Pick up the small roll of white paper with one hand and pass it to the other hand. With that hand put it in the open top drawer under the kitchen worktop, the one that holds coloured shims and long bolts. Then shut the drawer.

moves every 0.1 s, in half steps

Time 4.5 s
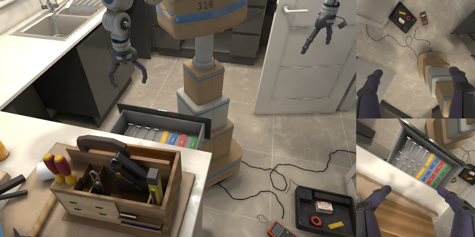C544 R443642443501600500598499519088t500445646i500550647e415554485 L640643500500600500413500451126t500575646i500426647e640557553

R392492519500538502500t500507500i500488500e465494553
R393492521500538502500t500508500i500488500e469496549
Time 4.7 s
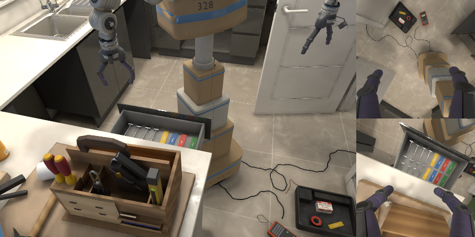C544 R432642445501600500600499506077t500449646i500542647e411554491 L640643500500600500413500451126t500575646i500426647e640557553

R391492521500538502500t500508500i500488500
R394492519500536504500t500508500i500488500
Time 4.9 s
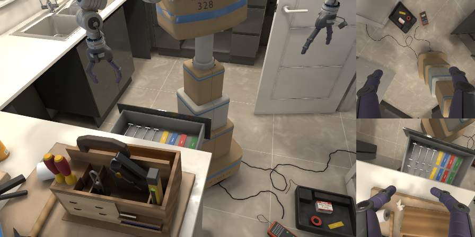C544 R421642447501600500600499493065t500454646i500535647e407554496 L640643500500600500413500451126t500575646i500426647e640557553

R398492519500536504500t500508500i500495500
R418492516500530502500t500509500i500495500
